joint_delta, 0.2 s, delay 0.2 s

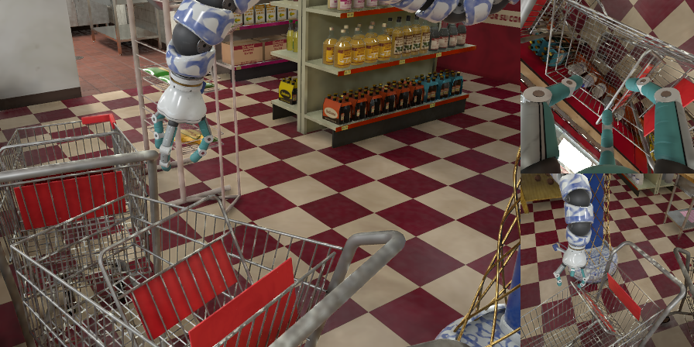R joints 37 37 -24 -4 1 -28 -94, 943 -309 1004, 12 -25 -96, -23 94 -27, 68, tips 0 -48 147, 34 19 147, -34 19 147. Torso joints 531. Camera 1311 603 1402, -48 -77 -42, -84 53 -2

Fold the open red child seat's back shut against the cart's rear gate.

R419467478498214521636483t500512500i498499500m502499500
